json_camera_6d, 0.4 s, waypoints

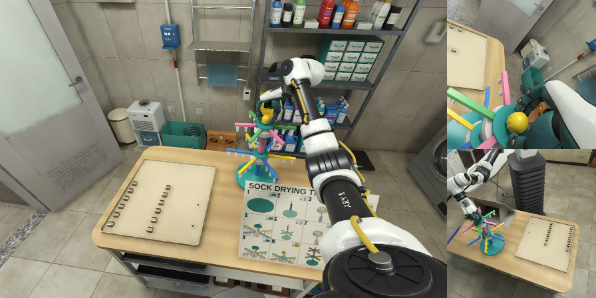R 168 -120 769, 1 74 67, -79 -40 46, 32, tips 14 23 124, 24 70 125, 6 70 125, -10 41 62, -22 39 57. Base. Head -30 42. Camera 790, 0 -74 -67
{"arm": {"position": [0.168, -0.120, 0.769], "rotation": [-0.610, 0.533, -0.586, -0.792, -0.402, 0.458], "gripper": 0.032, "thumb": [0.014, 0.023, 0.124], "index": [0.024, 0.070, 0.125], "middle": [0.006, 0.070, 0.125], "ring": [-0.010, 0.041, 0.062], "little": [-0.022, 0.039, 0.057]}, "base": [0.000, 0.000, 0.000], "head": [-0.524, 0.731]}

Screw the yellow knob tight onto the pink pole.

{"arm": {"position": [0.166, -0.121, 0.769], "rotation": [-0.384, 0.616, -0.688, -0.923, -0.256, 0.286], "gripper": 0.032, "thumb": [0.015, 0.023, 0.124], "index": [0.024, 0.070, 0.125], "middle": [0.006, 0.070, 0.125], "ring": [-0.010, 0.041, 0.065], "little": [-0.022, 0.039, 0.059]}, "base": [0.000, 0.000, 0.000], "head": [-0.524, 0.732]}
